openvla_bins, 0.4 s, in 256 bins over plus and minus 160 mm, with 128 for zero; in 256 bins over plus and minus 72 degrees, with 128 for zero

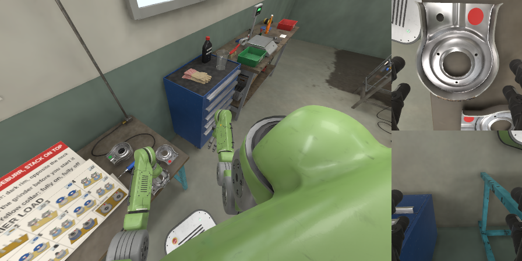R 149 78 931, 0 60 80, -62 63 -47, 126, tips 19 -71 146, 18 71 146, -18 71 147, -18 -71 147. L -223 267 789, 0 60 80, -79 -49 36, 123, tips 19 70 147, 18 -69 147, -18 -68 147, -18 69 147. Base. Camera 843, 0 -60 -80

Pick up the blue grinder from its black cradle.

128 128 128 128 128 128 255 128 128 128 128 128 128 128 128 128 128 128 128 123 126 128 128 128 128 235 128 122 128 128 132 128 128 132 128 128 124 128 128 128 128
